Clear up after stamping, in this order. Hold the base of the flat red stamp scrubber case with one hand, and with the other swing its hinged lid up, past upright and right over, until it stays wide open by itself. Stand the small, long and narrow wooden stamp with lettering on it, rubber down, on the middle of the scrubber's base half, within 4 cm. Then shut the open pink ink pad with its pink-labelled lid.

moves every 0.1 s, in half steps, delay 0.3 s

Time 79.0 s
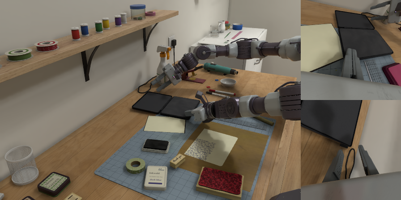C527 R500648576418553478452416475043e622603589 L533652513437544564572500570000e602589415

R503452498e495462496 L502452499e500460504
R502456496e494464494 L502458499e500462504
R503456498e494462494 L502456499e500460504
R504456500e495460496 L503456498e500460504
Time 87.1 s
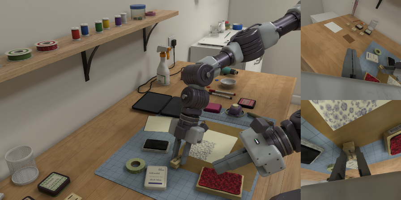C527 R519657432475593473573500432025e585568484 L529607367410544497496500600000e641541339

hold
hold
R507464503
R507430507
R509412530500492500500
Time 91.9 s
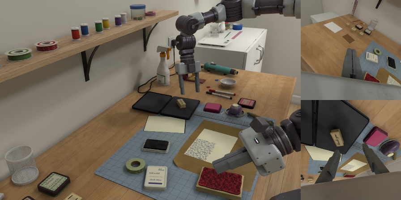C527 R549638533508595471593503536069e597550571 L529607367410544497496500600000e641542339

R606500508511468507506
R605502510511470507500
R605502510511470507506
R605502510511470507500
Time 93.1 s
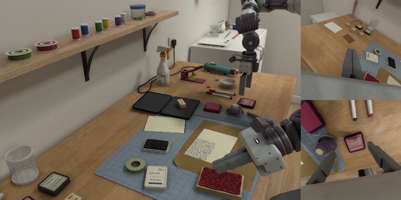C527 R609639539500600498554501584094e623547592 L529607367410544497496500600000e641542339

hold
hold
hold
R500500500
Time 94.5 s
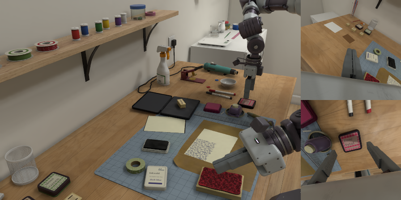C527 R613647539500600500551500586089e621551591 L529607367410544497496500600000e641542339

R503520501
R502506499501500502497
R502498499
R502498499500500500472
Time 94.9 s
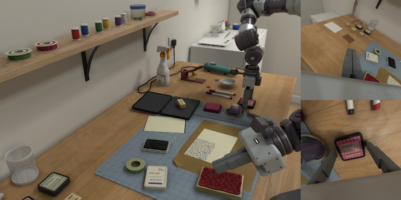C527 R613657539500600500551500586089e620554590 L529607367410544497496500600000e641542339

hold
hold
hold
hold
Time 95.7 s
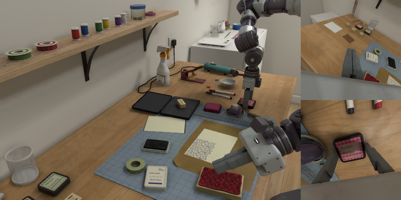C527 R613658539500600500551500586075e620554590 L529607367410544497496500600000e641542339

R502436499
R499412498500498500500
R490410495500496500500
R462430484500492500500
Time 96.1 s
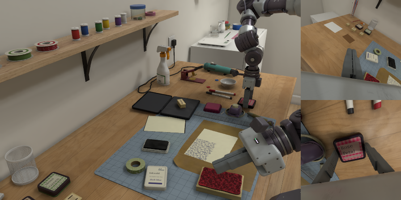C527 R613653539500600500551500586075e621552591 L529607367410544497496500600000e641542339

R431460472502490499500e442484467
R411484463502490499500e424480453
R406494462500490500500e425472447
R413506466501490502500e437482452
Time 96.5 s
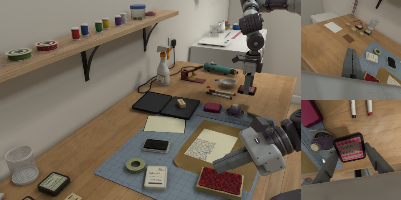C527 R609638537499600499548501588075e621547592 L530607367410544497496500600000e641542339

R423516470501492502500e444496452
R438526475501494502500e455510457
R452528480e466514464
R474518488498498501500e481506481
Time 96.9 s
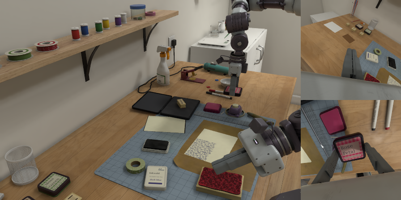C527 R590637530500600500542500591075e606543582 L529607367410544497496500600000e641542339

R492506495e493500493
Re499504498
hold
hold
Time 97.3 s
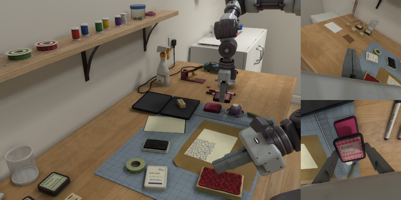C527 R579643526500600500539500592075e599544575 L529607367410544497496500600000e641541339

R485508507502500496500
R468520513505500492500
R463526516504500491500
R465526515504500491500
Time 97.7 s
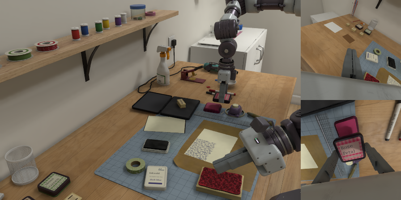C527 R579643526500600500539500592075e599545574 L529607367410544497496500600000e641542339

R477528512
R489528505502500499500
R498524501
R501516502
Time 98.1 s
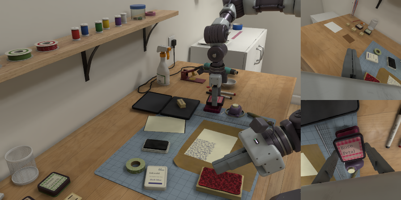C527 R571649529508600503539494592075e595547569 L529607367410544497496500600000e641542339

R504506502500500500500
R507502500
R508500502499500503500
R508500502497500507500
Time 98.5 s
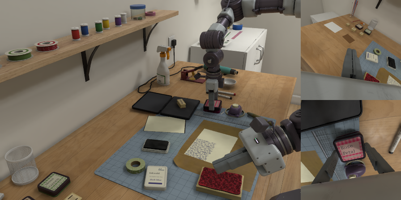C527 R570653530508600503538494592075e594549568 L529607367410544497496500600000e641542339

R506504501495500510500
R503506501494500513500
R500508500
R502510499
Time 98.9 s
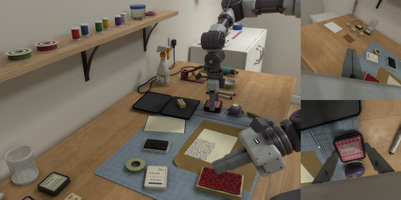C527 R571654530506600503538495592075e596550570 L529607367410544497496500600000e641542339

R502512499
R502514499
R502514499
hold
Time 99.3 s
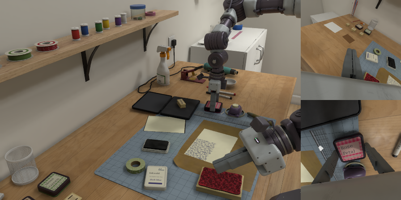C527 R571655530500600500539500592075e598551573 L529607367410544497496500600000e641542339

hold
R502502499
R503490501
R503484501
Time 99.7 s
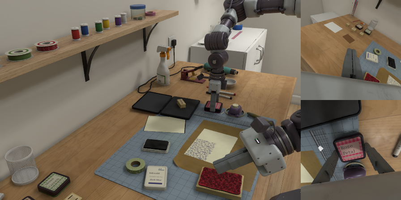C527 R571656530500600500539500592075e598551572 L530607367410544497496500600000e641542339

R503480501
R504486500
hold
hold
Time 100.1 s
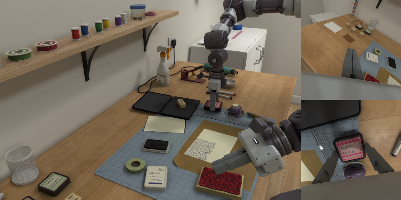C527 R571654530500600500539500592075e598550573 L529607367410544497496500600000e641542339

hold
R502506499
R502512499
R502512499
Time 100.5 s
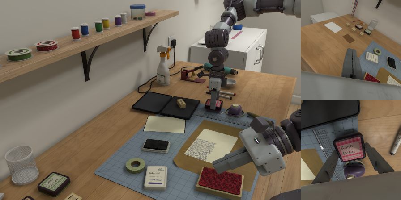C527 R571653530500600500539500592075e598550573 L529607367410544497496500600000e641542339

R503508501500500500517
R503504501
hold
hold
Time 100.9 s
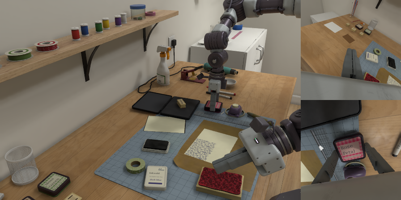C527 R571655530500600500539500592076e598551573 L529607367410544497496500600000e641542339

hold
hold
R503492501501500502504
R503468501
R502440499500500500508
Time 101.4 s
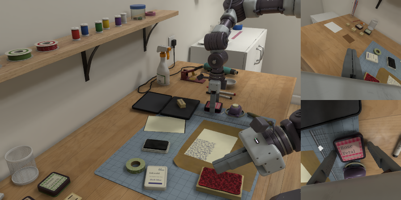C527 R571656530500600500539500592092e598551573 L529607367410544497496500600000e641542339

R502418499e503458508
R502410499500500500504e506456510
R503414501e504454507 Le497502502
R503430501e501454502
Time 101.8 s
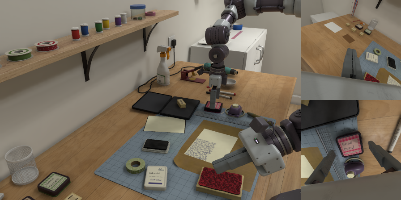C527 R571645530500600500539500592100e599546575 L529607367410544497496500600000e641542339

R501458502e497466495
R502484499e495486496
Re494500494
hold
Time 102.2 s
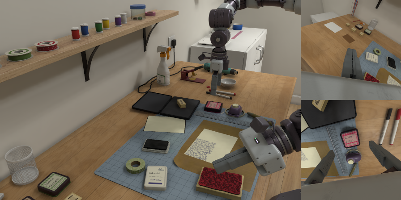C527 R571631530499600500539500592104e601537577 L529607367410544497496500600000e641542339

hold
R503498501
hold
hold
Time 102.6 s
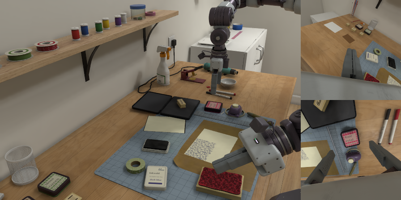C527 R571631530500600500539500592104e601537576 L529607367410544497496500600000e641542339

hold
hold
hold
hold
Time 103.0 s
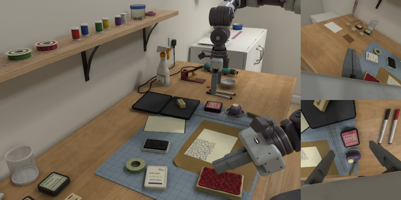C527 R571631530500600500539500592104e601537576 L529607367410544497496500600000e641542339

hold
hold
hold
hold
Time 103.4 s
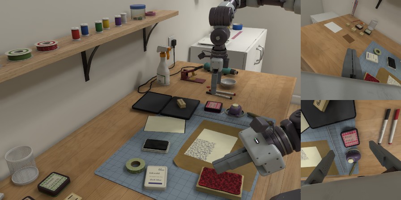C527 R571631530500600500539500592104e601537576 L529607367410544497496500600000e641542339

done
